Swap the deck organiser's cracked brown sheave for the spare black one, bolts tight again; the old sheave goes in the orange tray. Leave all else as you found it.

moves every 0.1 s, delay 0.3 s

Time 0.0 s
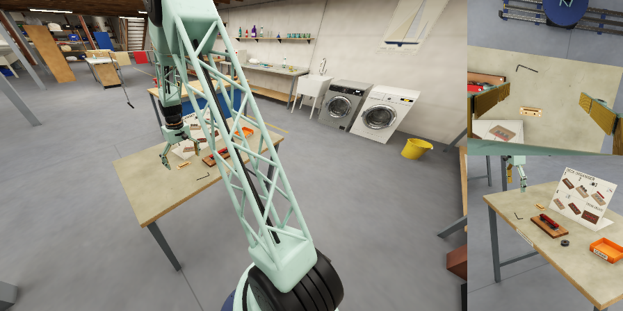C538 R428651432500600500426500433176e473482364

hold
B500498500
B500491500
B500482500
B500473500
B500465500
B500457500
B500451500
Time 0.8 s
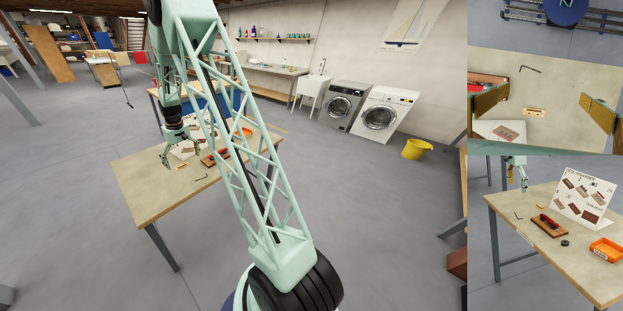C538 R428651432500600500426500433176e472482363

B500445500
B500441500
B500438500
B500436500
B500436501
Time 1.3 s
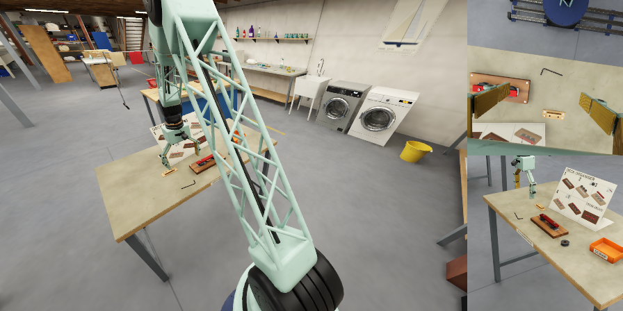C538 R428651432500600500426500433176e471482361

B500436501
B500437500
B500440500
B500444500
B500449500
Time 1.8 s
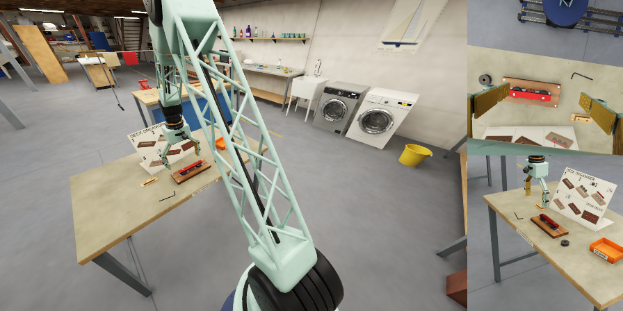C538 R428651432500600500426500433176e471482361

B500455500
B500463500
B500471500
B500479500
B500487500
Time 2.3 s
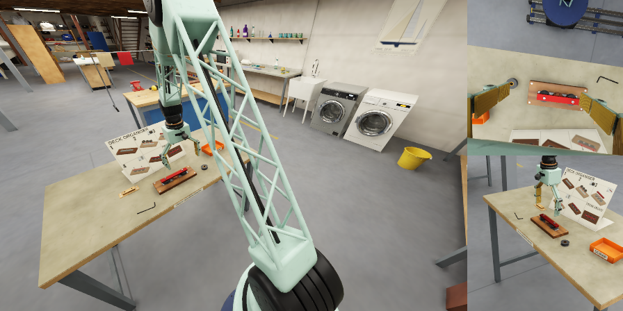C538 R428651432500600500426499433176e472482362

hold
hold
R498501500500508500460 B500500500
R496502501500517500460
R494503501500525500460
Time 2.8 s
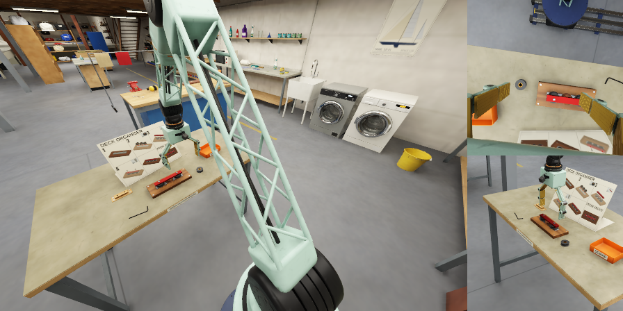C538 R428651432500600500426500433176e473482364

R492504501500531500460
R492504501500534500460
R492505501500535500460
R491504501500535500460
R491504501500535500460
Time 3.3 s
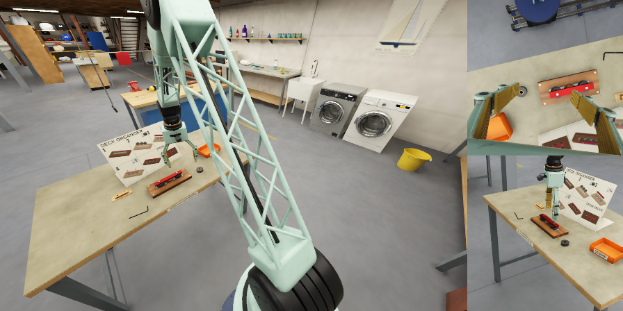C538 R425653432500600500405500470133e472483364

R491504501500535500460
R492504501500535500460
R492504502500535500460
R492504501500535501466
R491505501500535501500
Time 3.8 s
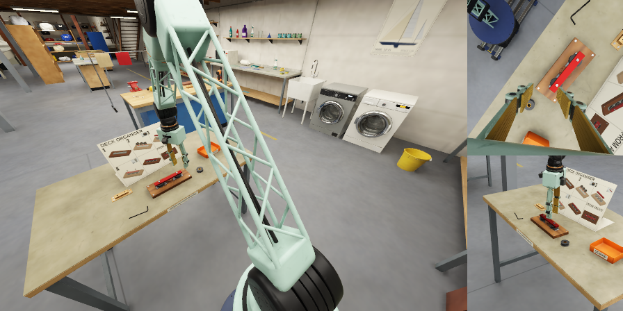C538 R420655433500600500407500538061e468486366

R491505502500535500500
R491504502500535500500
R492503501501535500500
R492504501501535500500
R491505501500535500500
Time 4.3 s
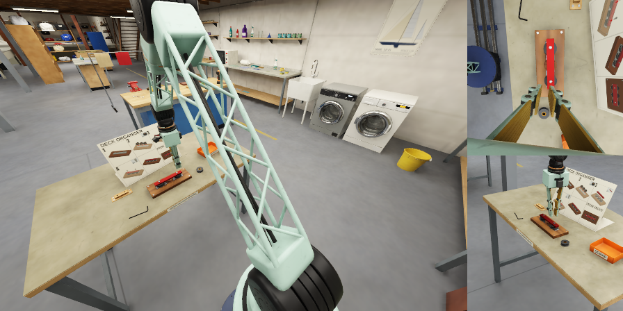C538 R415657434500600499452501588020e465489367

R492504501500534500500
R492503501500531501500
R494503501501524501500
R497502501500516500500
R498500500500509500500
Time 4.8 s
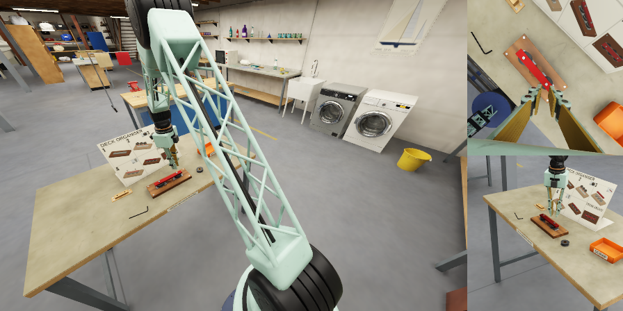C538 R411659434500600499516501599020e462492368

R499500501500504500500
hold
hold
hold
R501506501
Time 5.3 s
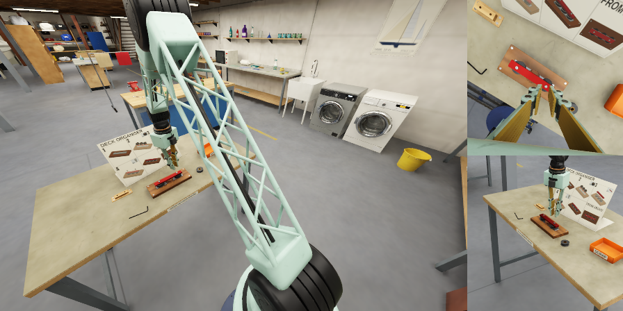C538 R409660435500600499538501592020e460493368

R501513502501501500500
R501516502
R501515500500500500500
R500515500
R500515500
R500514499
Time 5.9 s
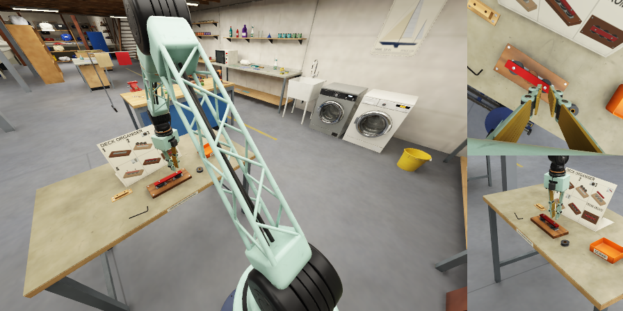C538 R409665435500600500539500592020e459495370

R500513499
R500508500
hold
R500500500500500501490
R500501500500500501480
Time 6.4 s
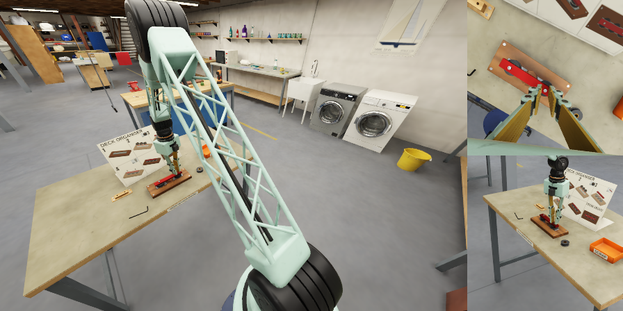C538 R409673435500600500538500592020e457500373

hold
hold
hold
hold
hold
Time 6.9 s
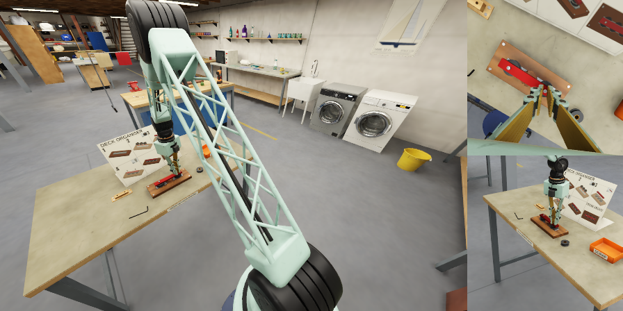C538 R410673435499600500538501592009e457500374

hold
R500500500500483500500
R500500500500466500500
R500500500500461500500
R500500500501460500500
R500500500501461500500
R500500500500461500500
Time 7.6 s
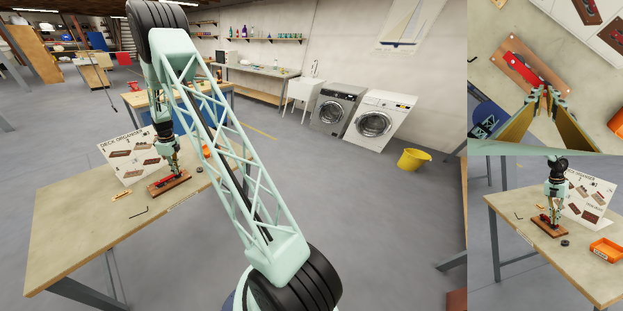C538 R410673435499600499514501599008e457500374

R500500501499460500500
R500500501500460500500
R500500500501461500500
R500500500502461500500
R500500500500460500500
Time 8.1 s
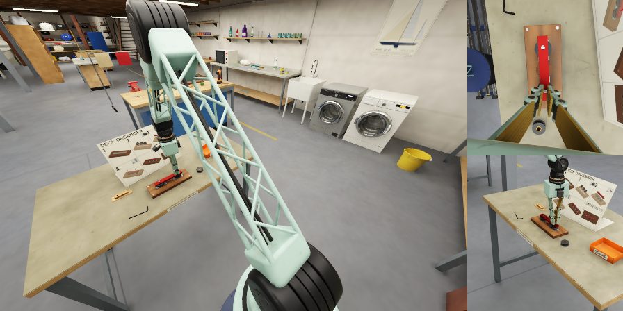C538 R410673435499600499441501581008e457500374

R500500501499461500500
R500500501500461500500
R500500501502461500500
R500500500502461500500
R499500501500460500500
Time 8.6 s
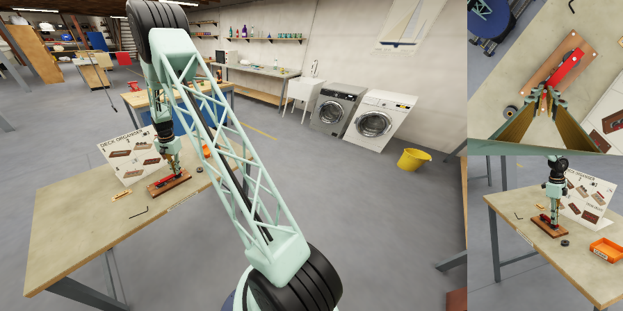C538 R410673435499600498402500518008e457500374

R499500501499460500500
R500500501500461500500
R500500501502461500500
R499500500502460501500
R499500500500460500500
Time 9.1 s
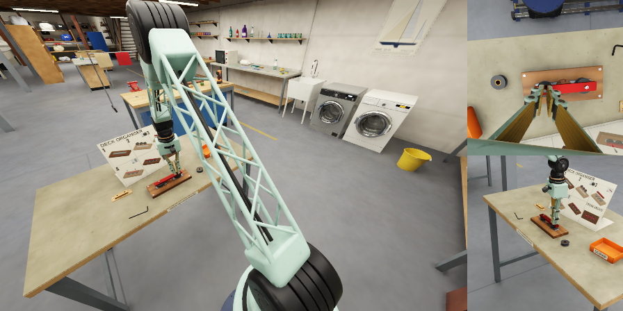C538 R410673435500600498417499445008e457500374

R499500501500461500500
R499500501500461500500
R500500500501461501500
R499500500501461501500
R499500500501460500500
